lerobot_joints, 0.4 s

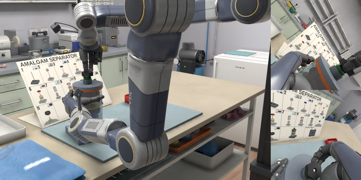R joints 0 82 -85 60 45 -99 103, 606 -33 260, 0 1 -100, 69 -72 0, 34, tips 15 21 124, 24 71 125, 6 70 125, -10 42 56, -22 42 51. L joints -15 14 3 60 133 -30 -42, 599 -15 180, 34 -93 11, -94 -34 0, 96, tips 15 18 120, 21 -110 122, 4 -112 122, -12 -113 118, -28 -110 98. Torso joints 734. Base. Camera -280 663 515, 65 -70 -28, -73 -68 0
{"right_j1.pos": 0.3, "right_j2.pos": 82.5, "right_j3.pos": -85.3, "right_j4.pos": 60.1, "right_j5.pos": 45.2, "right_j6.pos": -99.1, "right_j7.pos": 102.6, "right_grip.pos": 36, "right_thumb_x.pos": 14.5, "right_thumb_y.pos": 21.1, "right_thumb_z.pos": 124.4, "right_index_x.pos": 23.9, "right_index_y.pos": 70.8, "right_index_z.pos": 125.3, "right_middle_x.pos": 6.3, "right_middle_y.pos": 70.1, "right_middle_z.pos": 125.2, "right_ring_x.pos": -10.2, "right_ring_y.pos": 42.4, "right_ring_z.pos": 56.0, "right_little_x.pos": -21.9, "right_little_y.pos": 41.9, "right_little_z.pos": 50.7, "left_j1.pos": -14.6, "left_j2.pos": 14.3, "left_j3.pos": 3.5, "left_j4.pos": 59.5, "left_j5.pos": 132.5, "left_j6.pos": -29.8, "left_j7.pos": -41.8, "left_grip.pos": 100, "left_thumb_x.pos": 14.8, "left_thumb_y.pos": 18.3, "left_thumb_z.pos": 119.9, "left_index_x.pos": 20.9, "left_index_y.pos": -110.1, "left_index_z.pos": 122.4, "left_middle_x.pos": 3.6, "left_middle_y.pos": -112.4, "left_middle_z.pos": 121.8, "left_ring_x.pos": -12.4, "left_ring_y.pos": -112.9, "left_ring_z.pos": 118.3, "left_little_x.pos": -28.3, "left_little_y.pos": -109.6, "left_little_z.pos": 98.0, "t1.pos": 734.4, "forward.pos": 0.0, "left.pos": 0.0, "turn_left.pos": 0.0}

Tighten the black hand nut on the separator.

{"right_j1.pos": -7.3, "right_j2.pos": 82.3, "right_j3.pos": -82.3, "right_j4.pos": 47.4, "right_j5.pos": 45.1, "right_j6.pos": -106.7, "right_j7.pos": 113.1, "right_grip.pos": 20, "right_thumb_x.pos": 16.5, "right_thumb_y.pos": 37.4, "right_thumb_z.pos": 121.1, "right_index_x.pos": 22.8, "right_index_y.pos": 62.9, "right_index_z.pos": 123.5, "right_middle_x.pos": 6.1, "right_middle_y.pos": 62.0, "right_middle_z.pos": 122.5, "right_ring_x.pos": -10.6, "right_ring_y.pos": 42.1, "right_ring_z.pos": 56.5, "right_little_x.pos": -21.5, "right_little_y.pos": 41.9, "right_little_z.pos": 50.6, "left_j1.pos": -14.6, "left_j2.pos": 14.2, "left_j3.pos": 3.4, "left_j4.pos": 59.6, "left_j5.pos": 132.5, "left_j6.pos": -29.9, "left_j7.pos": -41.8, "left_grip.pos": 100, "left_thumb_x.pos": 14.9, "left_thumb_y.pos": 18.1, "left_thumb_z.pos": 119.1, "left_index_x.pos": 21.0, "left_index_y.pos": -114.6, "left_index_z.pos": 120.1, "left_middle_x.pos": 3.6, "left_middle_y.pos": -112.4, "left_middle_z.pos": 121.7, "left_ring_x.pos": -13.3, "left_ring_y.pos": -113.0, "left_ring_z.pos": 118.5, "left_little_x.pos": -28.3, "left_little_y.pos": -110.1, "left_little_z.pos": 98.0, "t1.pos": 734.5, "forward.pos": 0.0, "left.pos": -0.1, "turn_left.pos": 0.0}
